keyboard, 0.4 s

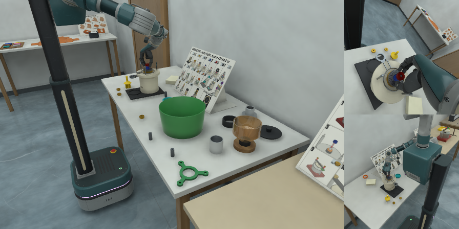R -171 405 1408, 0 100 -1, -81 0 58, 30, tips 14 24 124, 23 69 125, 6 70 125, -10 40 65, -22 40 58. Base. Camera 1333, -2 48 88, 100 4 0

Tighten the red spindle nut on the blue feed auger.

> d1 q46 j1 little 1 0 1
